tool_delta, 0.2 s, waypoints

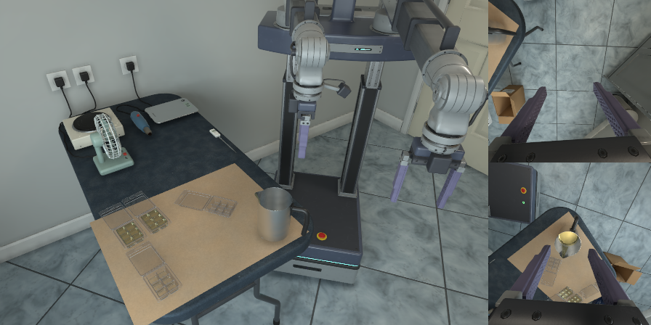R 141 504 736, 0 100 1, -13 1 -99, 64. L 354 504 535, 0 100 0, 98 0 -21, 80. Camera 835, -1 60 80, 100 1 0

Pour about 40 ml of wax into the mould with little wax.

R544517500500500516500 L500500500
